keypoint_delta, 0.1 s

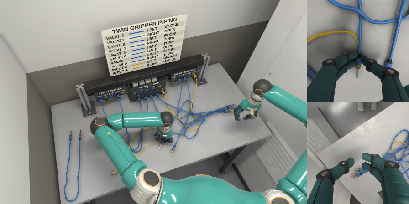R 467 926 564, 0 100 -1, -99 0 15, 15, tips 0 -16 146, 12 16 146, -12 16 147. L 80 1111 525, 1 100 1, 88 0 -48, 7, tips 0 15 145, 12 -8 147, -12 -12 146. Base. Camera 1128, 2 82 58, 100 -2 0

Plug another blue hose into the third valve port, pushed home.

R500500500505500499496500501t500500500i500501501m500501500 L500501500494499503507499496t500486493i500514494m500509496 B500500500
